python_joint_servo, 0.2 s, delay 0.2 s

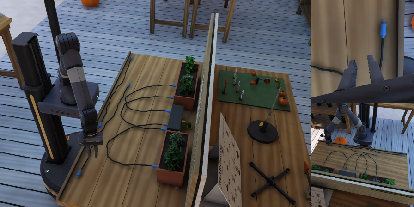R joints 53 38 93 -10 36 30, 336 -403 80, 6 -25 -97, -97 -25 0, 24. Torso joints 498. Base. Camera 781 -1210 1222, -13 73 -67, 98 20 3
arm.servo_j([0.926, 0.664, 1.618, -0.166, 0.628, 0.516])
arm.gripper.move(0.024)
torso.move(0.498)
base.move(0.000, 0.000, 0.000)

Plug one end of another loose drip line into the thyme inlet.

arm.servo_j([1.054, 0.759, 1.517, -0.217, 0.651, 0.697])
